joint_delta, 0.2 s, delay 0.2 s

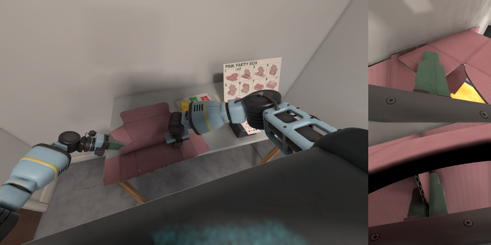R joints 87 20 -108 80 72 -63 66, 492 -101 796, 9 0 -100, 4 -100 0, 2. L joints 62 31 -59 52 115 -68 -2, 544 176 828, 0 -80 -60, 2 -60 80, 0. Torso joints 494. Base. Head -17 49. Camera 117 -24 1416, 63 -19 -75, -30 -96 0

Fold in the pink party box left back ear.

R492493502473521500471498 L420634444814380767693501 T499 B500500500 E501500
